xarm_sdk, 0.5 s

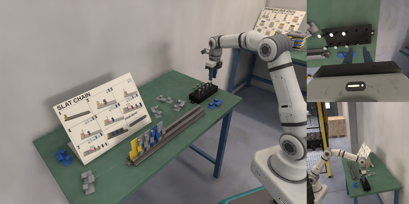R 120 -593 127, 0 -1 -100, -90 -43 1, 30. Base. Camera 766 409 782, -20 -79 -58, -96 29 -6
arm.set_servo_cartesian([120.3, -593.0, 126.6, 179.7, -0.2, -64.4])
arm.set_gripper_position(231)
base.move(0.0, 0.0, 0.0)

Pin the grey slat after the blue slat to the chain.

arm.set_servo_cartesian([120.0, -592.8, 93.6, 180.2, -0.3, -63.9])
